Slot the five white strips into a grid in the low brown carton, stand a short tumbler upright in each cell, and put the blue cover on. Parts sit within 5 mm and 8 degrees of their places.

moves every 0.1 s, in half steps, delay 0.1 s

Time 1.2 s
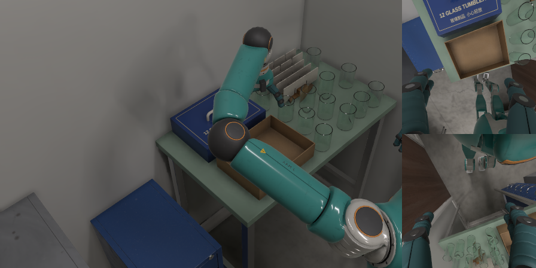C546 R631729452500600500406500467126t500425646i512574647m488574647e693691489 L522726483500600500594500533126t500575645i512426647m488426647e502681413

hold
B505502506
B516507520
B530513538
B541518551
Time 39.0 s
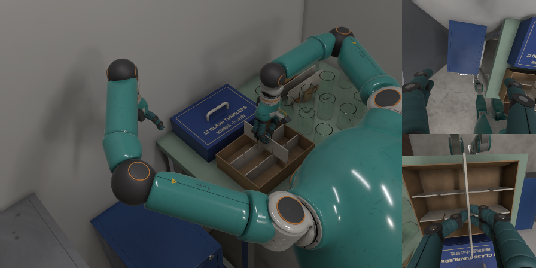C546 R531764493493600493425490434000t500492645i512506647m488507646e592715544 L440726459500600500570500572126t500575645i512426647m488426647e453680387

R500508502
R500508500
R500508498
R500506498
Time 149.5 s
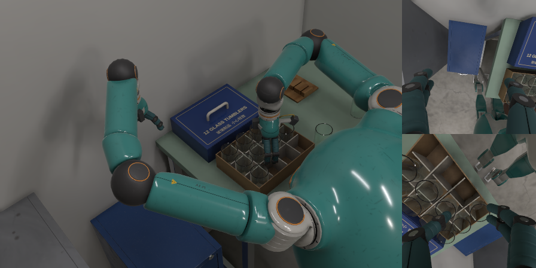C546 R532757474499600499511500401064t500459645i512540646m488540647e570710536 L440726459500600500570500572126t500575645i512426647m488426647e453680387

R574502582
R574500584
R574500582
R574500582
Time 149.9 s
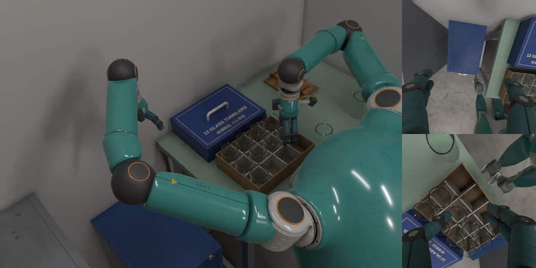C546 R548757493499600499511499401064t500459645i512540646m488540647e598710545 L440726459500600500570500572126t500575645i512426647m488426647e453680387

R574500584
R574502582
R574504582
R570508580
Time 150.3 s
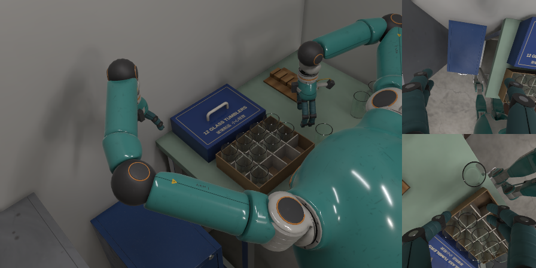C546 R565758511500600499511499401064t500459645i512540646m488540647e630705543 L440726459500600500570500572126t500575645i512426647m488426647e453680387

R563516573
R548522554
R526524530502500500500
R511520513
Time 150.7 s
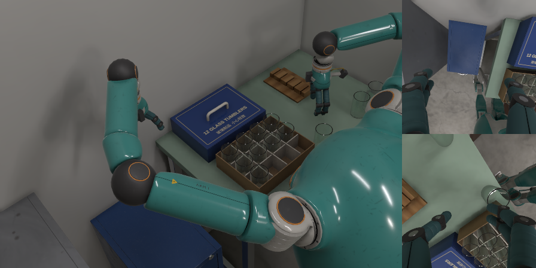C546 R577762525500600499511499401064t500459645i512540646m488540647e650696532 L440726459500600500570500572126t500575645i512426647m488426647e453680387

hold
hold
hold
B496502500
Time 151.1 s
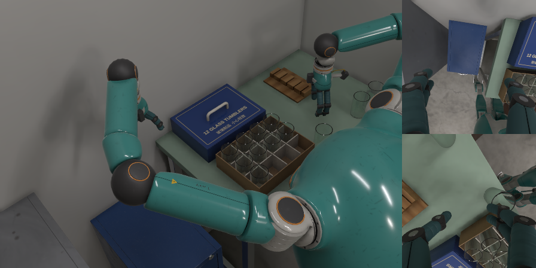C546 R578763526500600500511500401064t500459645i512540646m488540647e652695531 L440726459500600500570500572126t500575645i512426647m488426647e453680387

B486509500
B474517500
B466522500
B466522500
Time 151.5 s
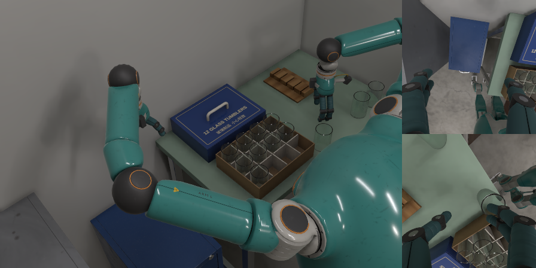C546 R579764518500600500511500401064t500459645i512540646m488540647e653696524 L442726450500600499570501572126t500575645i512426647m488426647e455680380

B474517500
B487509500
hold
hold
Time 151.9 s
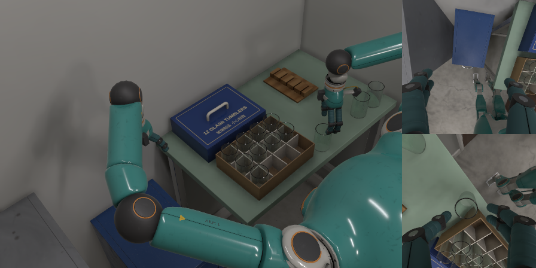C546 R582763505500600500511500401064t500459645i512540646m488540647e656695511 L445726438500600500570500572126t500575645i512426647m488426647e458680366

hold
hold
hold
hold
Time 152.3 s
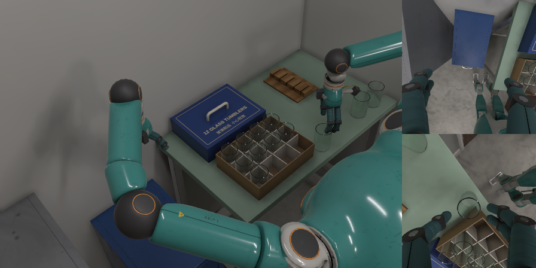C546 R582763506500600500511500401064t500459645i512540646m488540647e656696511 L445726439500600500570500572126t500575645i512426647m488426647e458680367

hold
R498510502
R496522500
R494538502
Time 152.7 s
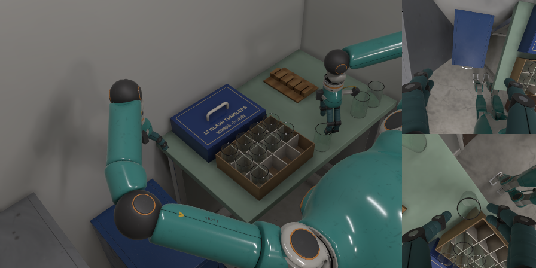C546 R581765507500600500511500401064t500459645i512540646m488540647e656696511 L444726439500600500570500572126t500575645i512426647m488426647e458680367

R494548502
R496542502
R500528500
R500512500
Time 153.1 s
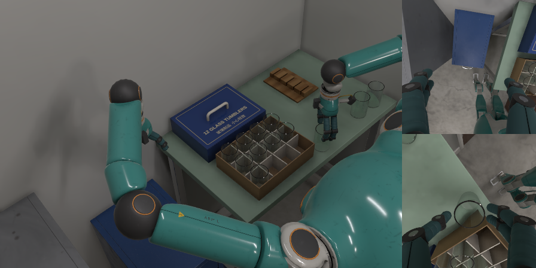C546 R580774507500600500511500401064t500459645i512540646m488540647e654700514 L444726439500600500570500572126t500575645i512426647m488426647e458680367

R500504500
hold
Rt500504500i500496500m500496500
Rt500512500i500488500m500488500
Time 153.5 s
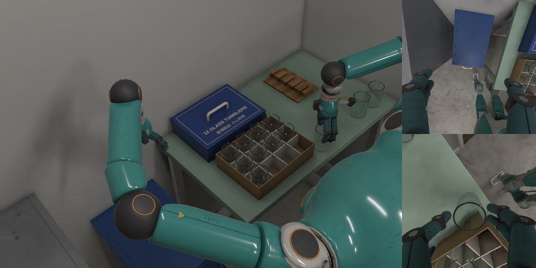C546 R580775507500600500511500401064t500459645i512540646m488540647e653701514 L444726439500600500570500572126t500575645i512426647m488426647e458680367

Rt500509500i500492500m500492500
Rt500504500i500497500m500497500
Rt500506499i500496499m500495499
Rt500511497i500492498m500492498
hold
Rt500511498i500491499m500490499
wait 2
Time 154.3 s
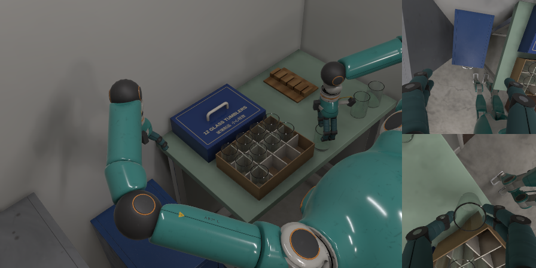C546 R580775507500600500511500401048t500467645i512532646m488533647e653701514 L444726439500600500570500572126t500575645i512426647m488426647e458680367

R500488500t500511498m500491498
R500474500
R498454498
R494434496
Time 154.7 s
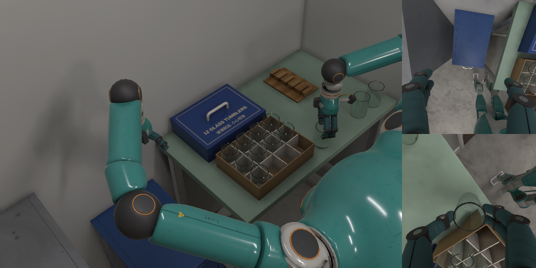C546 R580769507500600500511500401048t500467645i512532646m488532647e654699513 L444726439500600500570500572126t500575645i512426647m488426647e458680367

R485426491
R475430484
R464454475
R450480466
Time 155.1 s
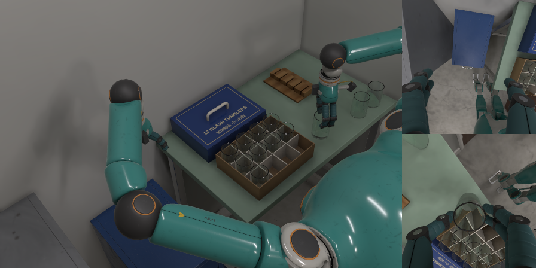C546 R576756504499600500511500401048t500467645i512532646m488532647e652698514 L445726439500600500570500572126t500575645i512426647m488426647e458680367

R435494457498500498500e408538547
R424498450
R418500448
R418500446
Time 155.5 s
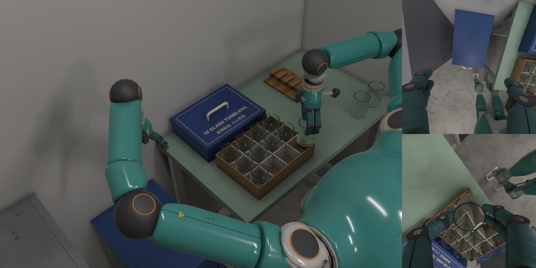C546 R559755492500600500511500401048t500467645i512532646m488532647e625708525 L444726439500600500570500572126t500575645i512426647m488426647e458680367

R416500443
R418502446498500502500
R427504452
R439506459
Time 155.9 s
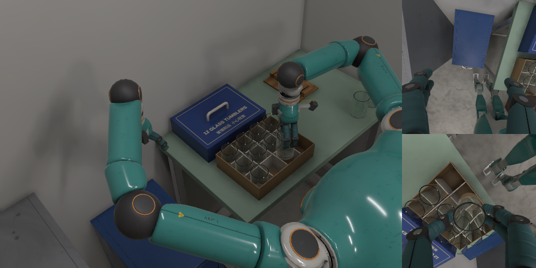C546 R542755480500600499511499401048t500467645i512532646m488532647e600713525 L444726439500600500570500572126t500575645i512426647m488426647e458680367

R458506473
R475508484
hold
R498500498
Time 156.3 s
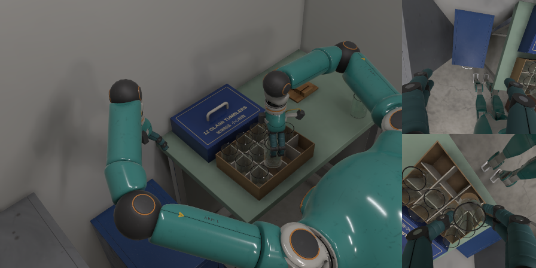C546 R535757476500600499511499401048t500467645i512532647m488532647e592714523 L444726439500600500570500572126t500575645i512426647m488426647e458680367

hold
hold
R502510498e502498500
R504524498502500500500
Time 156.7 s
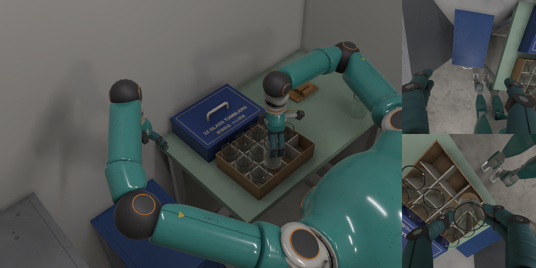C546 R535757476500600499511499401048t500467645i512532647m488532647e592714523 L444726439500600500570500572126t500575645i512426647m488426647e458680367

R504542498
R502556500
R500556500
R500550500
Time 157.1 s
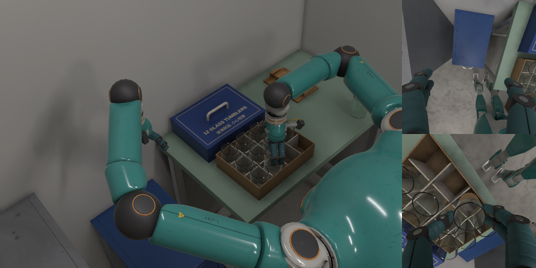C546 R536768476500600499511500401048t500467645i512532646m488532647e593720523 L444726439500600500570500572126t500575645i512426647m488426647e458681367

R500536500
R500522500
R500510500
hold
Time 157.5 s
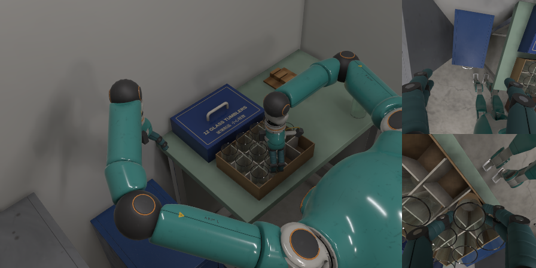C546 R536774476500600500511500401048t500467645i512532646m488532646e593723523 L444726439500600500570500572126t500575645i512426647m488426647e458680367

hold
R500502500t500506499i500496499m500496499
Rt500501500i500500501m500500501
Rt500498500i500502500m500501500
Rt500497500i500503500m500503500
Rt500496500i500504500m500504500
Rt500495500i500505500m500505500
hold
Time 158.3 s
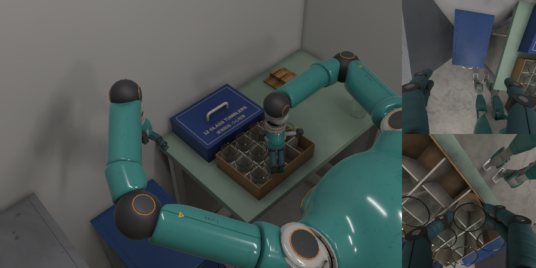C546 R536774476500600500511500401054t500464645i512535647m488535647e593723523 L444726439500600500570500572126t500575645i512426647m488426647e458681367

Rm500502500
hold
hold
R500492500
R500480500
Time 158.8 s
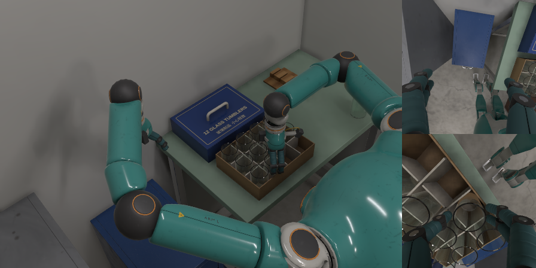C546 R536774476500600499511499401061t500460645i512538647m488539647e593723523 L444726439500600500570500572126t500575645i512426647m488426647e458680367

R502472502t500498500i500502500m500502500
R506468504
R519472515i500502500
R540480531
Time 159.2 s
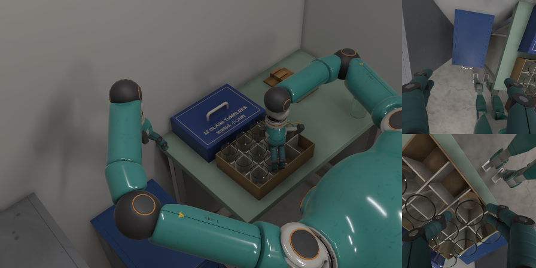C546 R536769476500600500511500401063t500459645i512539647m488540647e594720524 L444726439500600500570500572126t500575645i512426647m488426647e458680367

R561488547
R576492560
R585496569e628468500
R587498569e631460488
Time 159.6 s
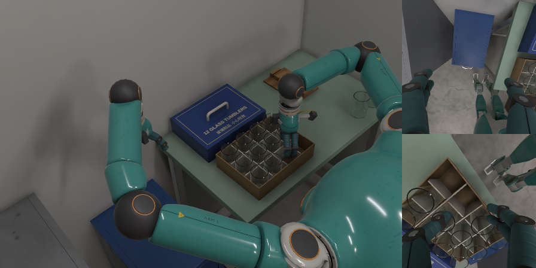C546 R551765488499600499511499401065t500458645i512540647m488540647e619714526 L444726439500600500570500572126t500575645i512426647m488426647e458680367

R585498569
R585500569
R585500569
R585500569
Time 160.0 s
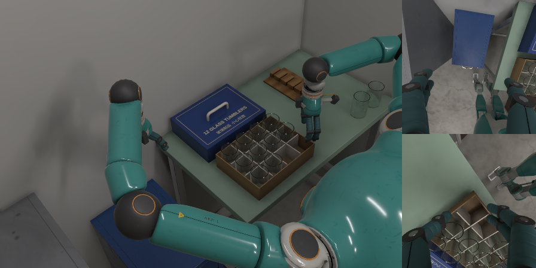C546 R567765502500600499511499401065t500458645i512540647m488540647e640707521 L444726439500600500570500572126t500575645i512426647m488426647e458681367

R587498569
R587498571
R585500571
R585500569502500500500
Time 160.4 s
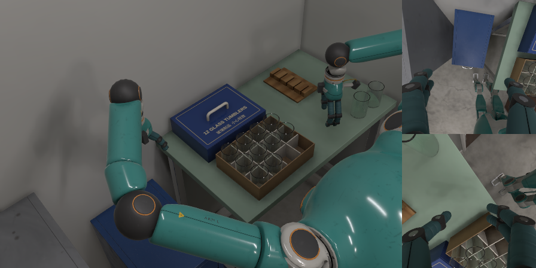C546 R587765517500600499511499401065t500458645i512540647m488540647e659693508 L444726439500600500570500572126t500575645i512426647m488426647e458681367

R585500569
R587500571e523472462
R581500566
R574500560
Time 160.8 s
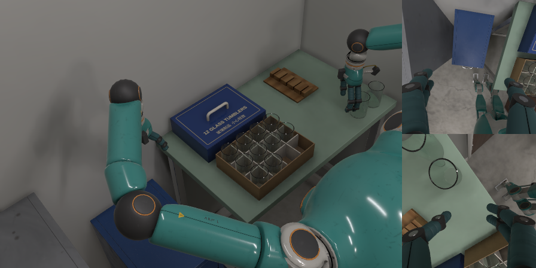C546 R605765533500600500511500401065t500458645i512540647m488540647e667683497 L444726439500600500570500572126t500575645i512426647m488426647e458680367

R559502547
R540500533
R521500518
R508500505
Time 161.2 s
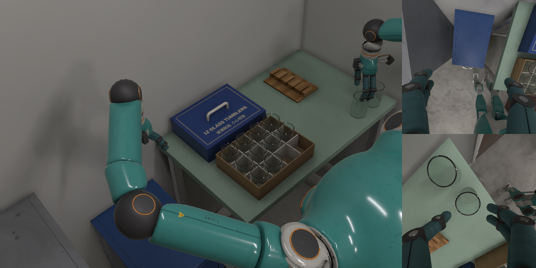C546 R619765544500600500511500401065t500458645i512540647m488540647e668681494 L444726439500600500570500572126t500575645i512426647m488426647e458680367

hold
hold
R500500500
R500504500
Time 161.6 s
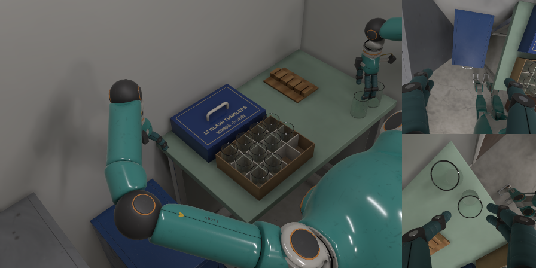C546 R620765544500600500511500401065t500458645i512540647m488540647e668681494 L444726439500600500570500572126t500575645i512426647m488426647e458680367

R502512498
R502526498
R502538498
R502538498
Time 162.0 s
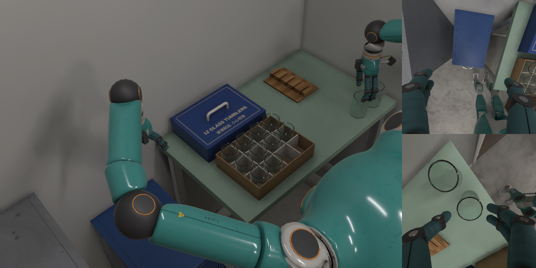C546 R620768544500600500511500401065t500458645i512540647m488540647e668682494 L444726439500600500570500572126t500575645i512426647m488426647e458680367

R500528500
R500516500
R500508500
hold
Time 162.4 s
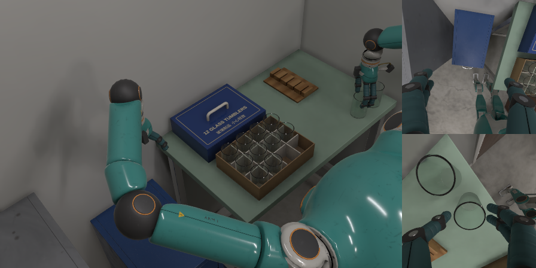C546 R620774544500600500511500401065t500458645i512540647m488540647e667683496 L444726439500600500570500572126t500575645i512426647m488426647e458680367

R500500500
Rt500509500i500492500m500492500
Rt500512500i500488500m500488500
Rt500508500i500493500m500492500
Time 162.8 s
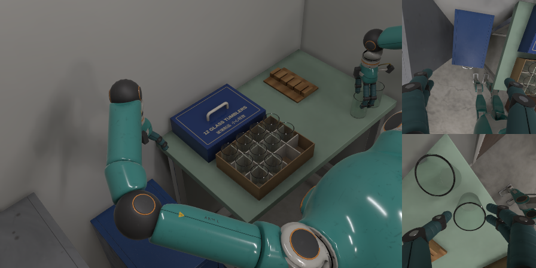C546 R620775544500600500511500401053t500464646i512535647m488535647e667683496 L444726439500600500570500572126t500575645i512426647m488426647e458680367

Rm500497499
Rt500506499i500496499m500496499
Rt500511497i500493498m500493498
hold
Rt500512497i500491498m500490498
Rt500511498
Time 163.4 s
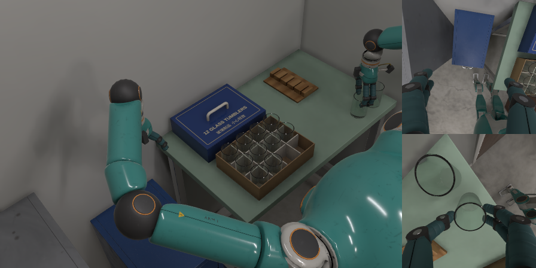C546 R620775544500600500511500401048t500467645i512533646m488533646e667683496 L444726439500600500570500572126t500575645i512426647m488426647e458680367

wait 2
R500488500
R498474498
R492452493
R481436485
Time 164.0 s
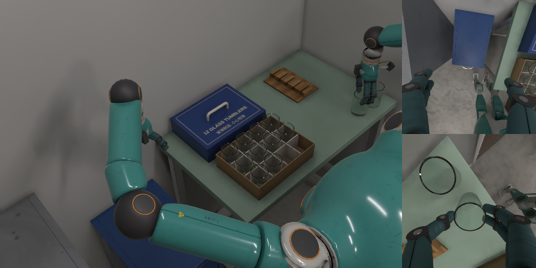C546 R620771544500600500511500401048t500467645i512533646m488533646e667682495 L444726439500600500570500572126t500575645i512426647m488426647e458680367

R460434469
R439444453
R428458444
R422474440498500500500
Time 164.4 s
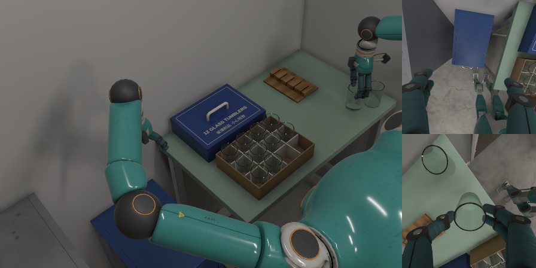C546 R607757534500600500511500401048t500467645i512533646m488533646e668680493 L444726439500600500570500572126t500575645i512426647m488426647e458680367

R421486438
R419492438
R419496438
R419500438
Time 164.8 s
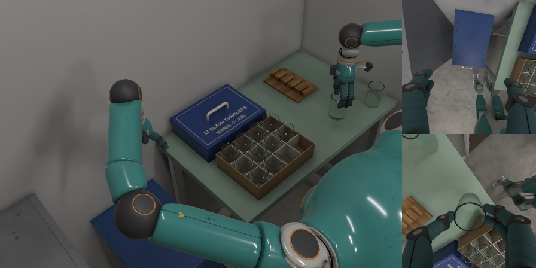C546 R590755520500600500511500401048t500467645i512533646m488533646e662688504 L444726439500600500570500572126t500575645i512426647m488426647e458680367

R419500438498500500500
R419500438e420566570
R417500437
R417500435
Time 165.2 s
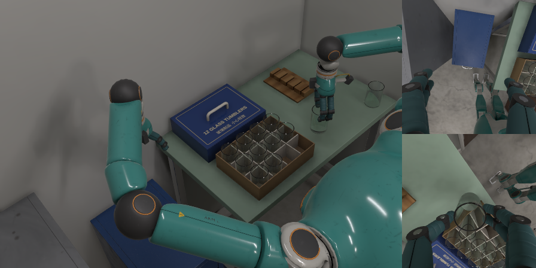C546 R571755506500600500511500401048t500467645i512533646m488533646e645703519 L444726439500600500570500572126t500575645i512426647m488426647e458681367

R419500436
R421502438498500500500
R426504444
R436506451
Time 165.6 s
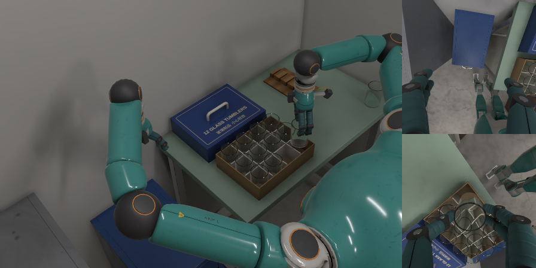C546 R556755493500600499511499401048t500467645i512533646m488533646e625710525 L444726439500600500570500572126t500575645i512426647m488426647e458681367

R456506467
R477508480
R491506491
R498502498
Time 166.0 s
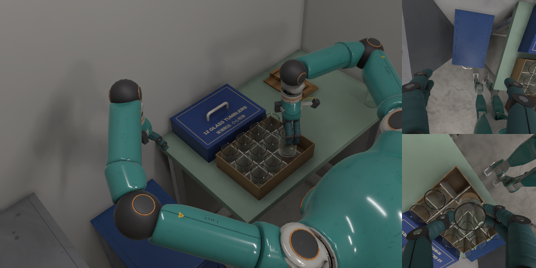C546 R548757487500600499511499401048t500467645i512533646m488533646e610714526 L444726439500600500570500572126t500575645i512426647m488426647e458681367

hold
hold
R502510500
R504524500502500502500
R504542500e510512499
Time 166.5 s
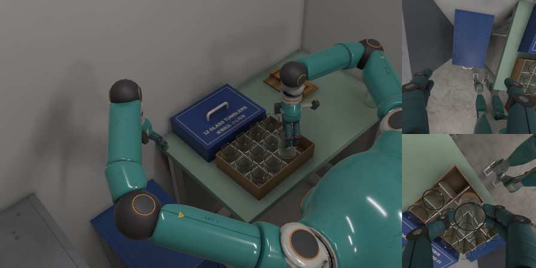C546 R548758487500600499511499401048t500467645i512533646m488533646e609715526 L444726439500600500570500572126t500575645i512426647m488426647e458681367

R502554500
R500556500
R500550500
R500534500
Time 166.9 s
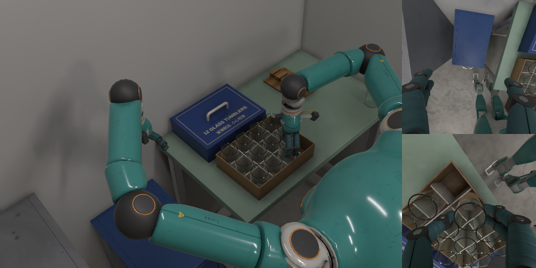C546 R548770487499600499511500401048t500467645i512533646m488533646e611720526 L444726439500600500570500572126t500575645i512426647m488426647e458680367

R500520500
R500510500
hold
hold
Rt500508498i500493499m500493499
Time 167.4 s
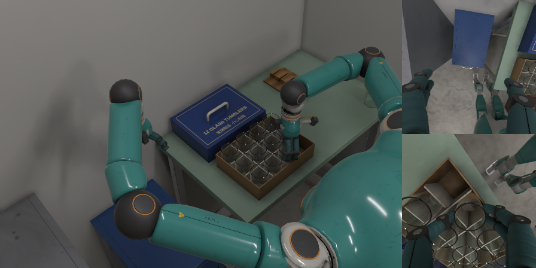C546 R548774487499600500511500401048t500467645i512533646m488533646e612723526 L444726439500600500570500572126t500575645i512426647m488426647e458680367

Rt500503500i500498500m500498500
R500502500t500499500i500501500m500501500
Rt500498500i500502500m500502500
Rt500497500i500503500m500503500
Rt500496500i500504500m500504500
Rt500495500i500504500m500504500
hold
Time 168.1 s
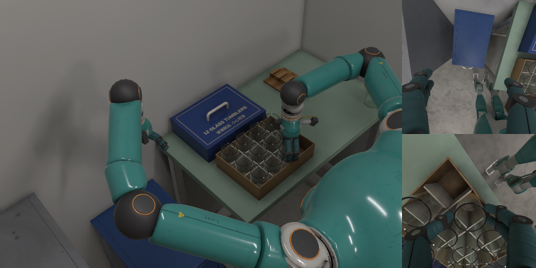C546 R548774487499600500511500401056t500463645i512536646m488537646e612723526 L444726439500600500570500572126t500575645i512426647m488426647e458680367

hold
hold
R500498500
R500488500
R500472502t500498500i500502500m500502500
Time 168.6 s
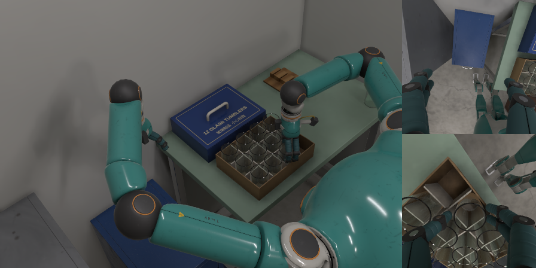C546 R548774487499600499511500401061t500460645i512538646m488539646e612723526 L444726439500600500570500572126t500575645i512426647m488426647e458680367

R502448502
R508430507i500502500
R523436516
R540454529
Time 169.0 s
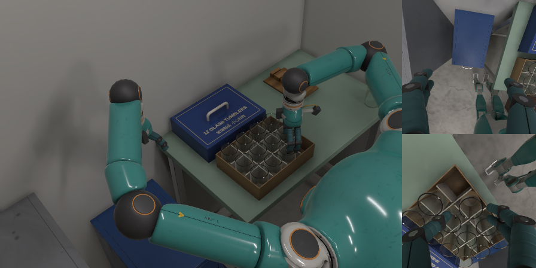C546 R550760489499600500511500401064t500459645i512540646m488540646e614715526 L444726439500600500570500572126t500575645i512426647m488426647e458680367

R559476545
R572494558
R581500564
R585500567
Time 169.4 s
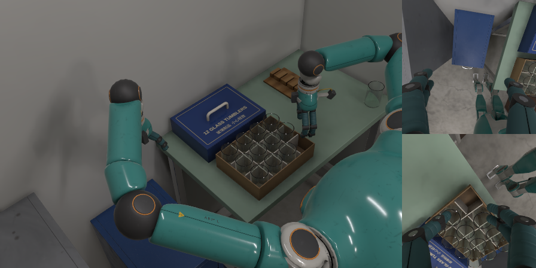C546 R563757499499600499511500401065t500459645i512540646m488540646e630710524 L444726439500600500570500572126t500575645i512426647m488426647e458680367

R585500567
R583500567
R585500567
R585500567
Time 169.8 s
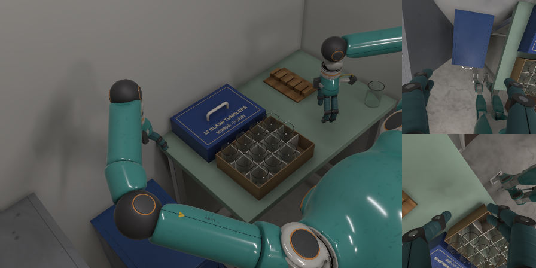C546 R582757514499600499511499401065t500459645i512540646m488540646e655697512 L445726439500600500570500572126t500575645i512426647m488426647e458680367

R585498567e545442433
R585498569
R585500569502500500500
R585500567
